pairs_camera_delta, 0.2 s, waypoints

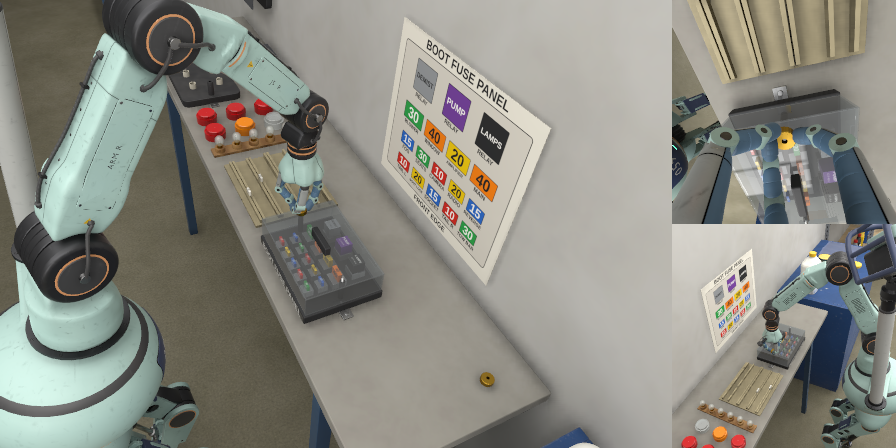R -79 -39 1170, -7 72 69, 96 24 -15, 14, tips 0 -12 144, 8 15 144, -12 -11 138. Base. Camera 1753, 7 -72 -69

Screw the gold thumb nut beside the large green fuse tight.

position x=+3 y=+2 z=-7 rotation rx=-0.6 ry=+6.7 rz=+6.2 grip=+25 thumb thumb_x=+0 thumb_y=+31 thumb_z=-24 index index_x=-35 index_y=-29 index_z=-42 middle middle_x=+38 middle_y=-2 middle_z=-33 | base forward=+0 left=+0 turn_left=+0.0
